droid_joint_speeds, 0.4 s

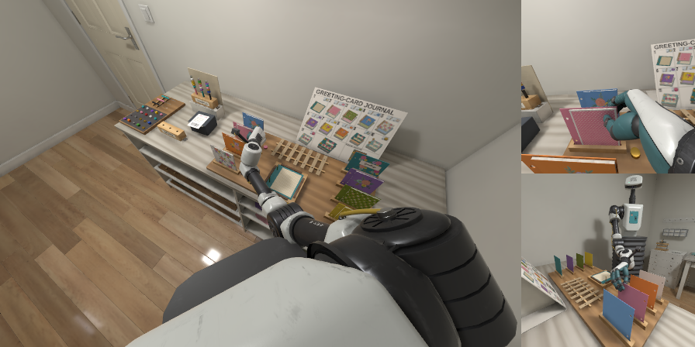R joints 25 -2 55 -69 -31 125, 673 -259 133, 76 10 -64, 34 -90 27, 0, tips 19 55 117, 24 68 126, 6 68 126, -10 40 66, -21 39 60. Torso joints 441. Base. Head -25 55. Camera 58 -34 733, 52 -24 -82, -42 -91 0

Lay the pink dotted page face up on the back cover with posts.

[-0.01, -0.01, 0.07, 0.09, -0.03, -0.11, 1.00, 0.000, 0.000, 0.000, -0.002, -0.005, 0.001, 0.000, 0.000, 0.000, 0.000, 0.000, 0.000, 0.000, 0.000, 0.000, 0.000, 0.000, 0.000, 0.000, 0.00, 0.00]
